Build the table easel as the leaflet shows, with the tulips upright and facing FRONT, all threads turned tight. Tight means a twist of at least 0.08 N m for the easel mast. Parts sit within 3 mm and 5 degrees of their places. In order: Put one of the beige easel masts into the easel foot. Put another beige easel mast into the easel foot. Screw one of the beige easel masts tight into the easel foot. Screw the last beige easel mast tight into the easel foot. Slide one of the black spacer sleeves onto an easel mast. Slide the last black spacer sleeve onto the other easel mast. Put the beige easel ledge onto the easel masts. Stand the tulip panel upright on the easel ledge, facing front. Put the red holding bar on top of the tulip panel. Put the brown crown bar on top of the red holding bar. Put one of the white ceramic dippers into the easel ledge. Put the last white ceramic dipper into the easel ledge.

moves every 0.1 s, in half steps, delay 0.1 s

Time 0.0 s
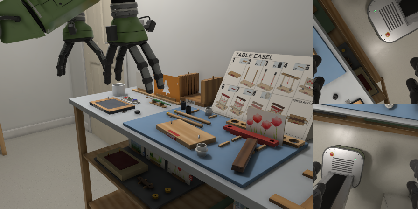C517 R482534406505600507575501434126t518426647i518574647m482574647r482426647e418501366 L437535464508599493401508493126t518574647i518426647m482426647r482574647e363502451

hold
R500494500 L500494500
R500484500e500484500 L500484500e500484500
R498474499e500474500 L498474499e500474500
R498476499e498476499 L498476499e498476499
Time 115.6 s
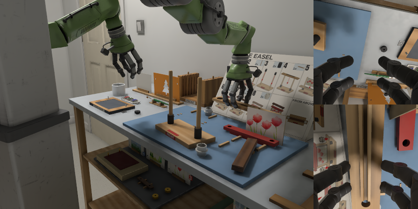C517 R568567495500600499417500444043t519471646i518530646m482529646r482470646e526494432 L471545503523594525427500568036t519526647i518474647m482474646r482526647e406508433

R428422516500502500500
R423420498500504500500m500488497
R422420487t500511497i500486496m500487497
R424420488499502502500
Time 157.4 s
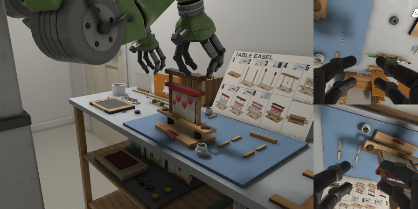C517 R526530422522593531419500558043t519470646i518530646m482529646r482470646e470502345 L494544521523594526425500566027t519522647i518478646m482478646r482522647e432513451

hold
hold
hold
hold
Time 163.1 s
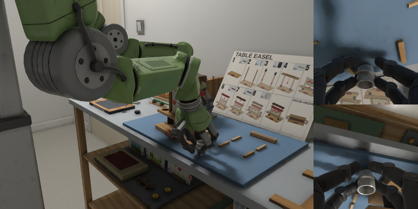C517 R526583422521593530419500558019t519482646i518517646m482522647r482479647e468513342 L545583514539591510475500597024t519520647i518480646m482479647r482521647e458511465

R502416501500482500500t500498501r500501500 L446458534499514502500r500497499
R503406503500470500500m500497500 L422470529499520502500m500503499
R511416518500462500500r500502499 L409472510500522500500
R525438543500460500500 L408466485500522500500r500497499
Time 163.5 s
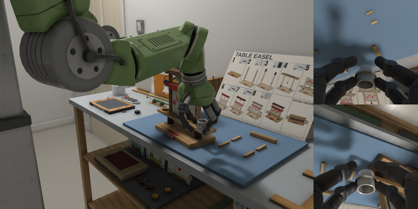C517 R528565424515593534409500541024t519480647i518520647m482521647r482478647e467510345 L531575520540592505488500599024t519520647i518480646m482479647r482521647e449513465

R529472550500466500500m500497499r500503499 L410462467499520502500m500503499r500496499
R523508542499478502500r500503499 L412460459499520502500
R514532529 L412460459500522500500
R506540521m500497499r500504499e511506512 L410460459498522499500m500504498r500496499e448510457
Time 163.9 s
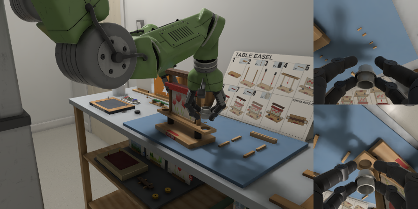C517 R533566434508593536403499525024t519480647i518520647m482521647r482479647e475513354 L509566511540592499505499600024t519520647i518480646m482479647r482521647e435516455

R500534513501500498500 L417462450498522501500e452508457
R500520506 L432468434498522499500
R499510502 L458486425498522499500r500495499
Rm500496499r500505499 L489510424498518499500m500504499
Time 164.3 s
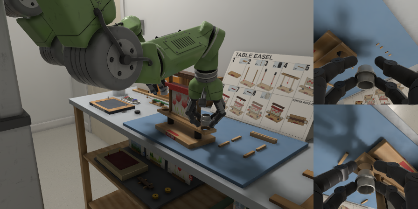C517 R533570435508593536403499525024t519480647i518520647m482521647r482479647e477513355 L497561497540591492521499598024t519520647i518480646m482479646r482521647e425517444

Rr500505498 L510530438498512499500
Rm500496498e500508500 L519542466e493502489
L516538488
L509524497500502500500m500505499
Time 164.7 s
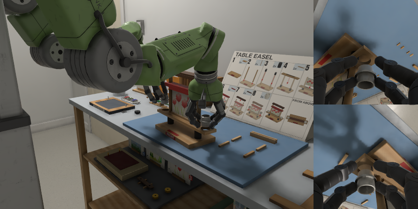C517 R533570435509593536403499525024t519480647i518520647m482521647r482479646e476514355 L500568491540591490524500597024t519520647i518480646m482479646r482521647e423518441

Rr500505499 L502512499
Rm500495499 L501502498500500500500r500495498
hold
hold
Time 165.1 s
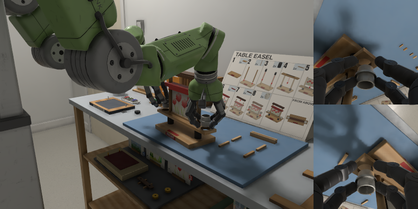C517 R533570435509593536403499525024t519480647i518520647m482521647r482479647e477514355 L501570490539591490525500597024t519520647i518480646m482479647r482520647e423518441

hold
R501498498 L497500497m500506499r500495499
R499498496501500498500 L496502493501500502500
Rm500494499r500506499
R499498498
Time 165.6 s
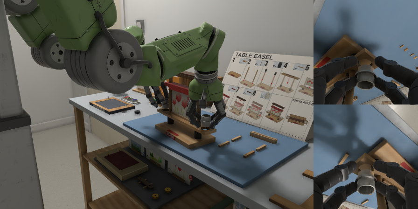C517 R533570435509593536403500525024t519480647i518520647m482521647r482479647e476514355 L500570490538592490525500597024t519520647i518480646m482480647r482521647e423518441

Lr500494498
Rm500494498r500506498
R498500499 L498500499m500506498
R498508499 L498508499
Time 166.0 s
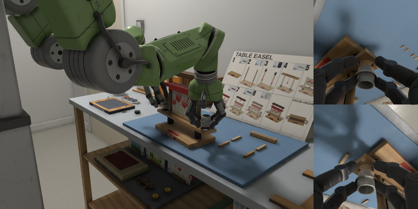C517 R533570435509593536403500525024t519480647i518520647m482521647r482479647e476514355 L500570490538592490525500597024t519520647i518480646m482480647r482520647e423518441

R499518498m500494498 L497518497498500499500
R499522498 L499522498r500494499
R498522499 L499520498
R498518499 L498516499
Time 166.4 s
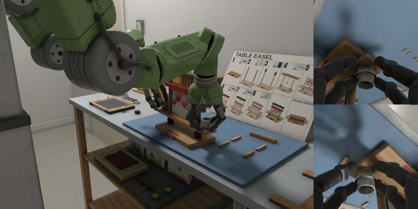C517 R533574435509593536403500525024t519480647i518520647m482520647r482479647e476515355 L500575489538592489525501597024t519520647i518480646m482480647r482521647e423519441

R499512498r500507498 L498512499r500493498
R499506498 L498506499
Rm500493498 Lm500506498
L499500498r500493498
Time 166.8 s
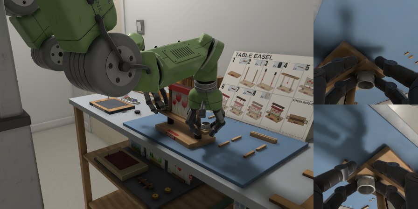C517 R533576435509593536403500525024t519480647i518520647m482520647r482479647e476516355 L500576490538592489525501597024t519520647i518480646m482480647r482520647e422519441

Rr500507497
hold
hold
Rr500507498
hold
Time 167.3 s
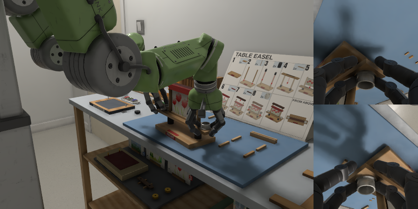C517 R533576435509593536403500525024t519480647i518520647m482520647r482480646e476516355 L500576489539592489525501597024t519520647i518480646m482480647r482520647e422519441

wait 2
Lr500492498
hold
Lm500506497
Lr500492497
Rt500497500i500503500m500496498r500505499 Lt500503500i500497501m500504498r500496498
Rt500492500i500509500m500502498r500498499 Lt500508500i500492500m500497499r500502498
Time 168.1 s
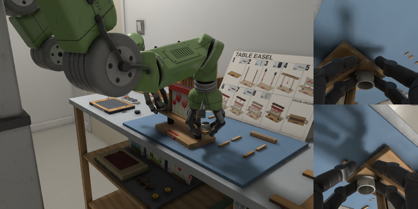C517 R533576435509593536403500525026t519478647i518521647m482521646r482479646e476516355 L500576489538592489525501597027t519522647i518479647m482479646r482520646e422519441

Rt500492500m500504498r500497499 L499500498i500492500m500496499r500504499
Rm500505499r500495499 Lm500495499r500505499
Rm500505501r500495501 Lm500495500r500506500
Rm500505502r500495501 Lm500496501r500505501
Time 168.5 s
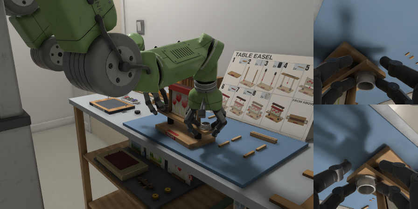C517 R533576435509593536403500525041t519472647i518528647m482525645r482475646e476516355 L500577489538592489525501597040t519528647i518472646m482474645r482525645e422519441

hold
Lm500498501
Lm500499501r500502501
hold
R499496498 L498498499r500502501
R498486493 L493486502r500502501
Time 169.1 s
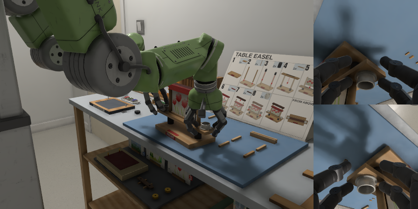C517 R533576435509593536403500525041t519472647i518528647m482528647r482472646e476516355 L500576489538592489525501597040t519528647i518471646m482471647r482529647e422519441

R495470488 L486470504
R494452479 L479452508r500500501
R496436472 L470440516r500499500
R501428463 L464434531
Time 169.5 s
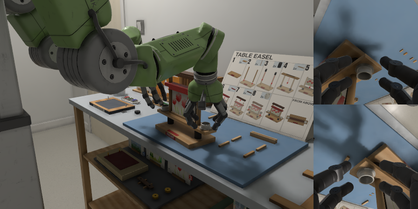C517 R532564430509593536403500525041t519472647i518528647m482528647r482472646e473513352 L495565492539592490525501597040t519528647i518471646m482471647r482529647e422517440

R504422459 L460434544
R504420457 L459438553499500502500e517490526
R506424460 L461440553e517492532
R506438466e491486503 L468450545
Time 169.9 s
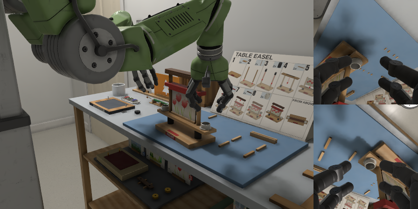C517 R533550422510593536403500525041t519472647i518528647m482528647r482472646e469508351 L487553502538592490524501597040t519528647i518471646m482471647r482528647e425515445

R504454474e496500505 L476464532
R503472482e500506506 L484478518
R501484490e503504505 L491486508
hold
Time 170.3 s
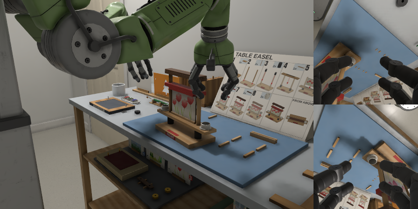C517 R534543418509593536403500525041t519471647i518528647m482528647r482472646e469508352 L484548507538592489525501597040t519528647i518471646m482471647r482528647e426512448

hold
hold
hold
hold
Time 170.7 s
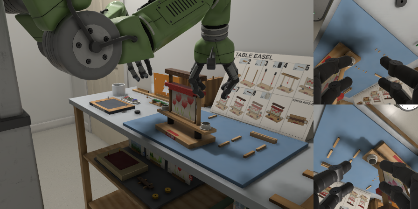C517 R534543418509593536403500525041t519471647i518528647m482528647r482472646e469508352 L484548507538592489525501597040t519528647i518471646m482471647r482528647e426512448

hold
hold
hold
hold
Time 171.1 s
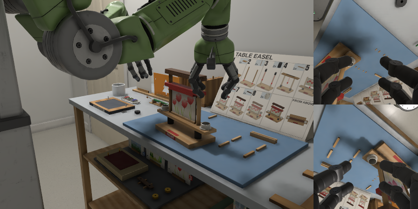C517 R534543418509593536403500525041t519471647i518528647m482528647r482472646e469508352 L484548507538592489525501597040t519528647i518471646m482471647r482528647e426512448

done
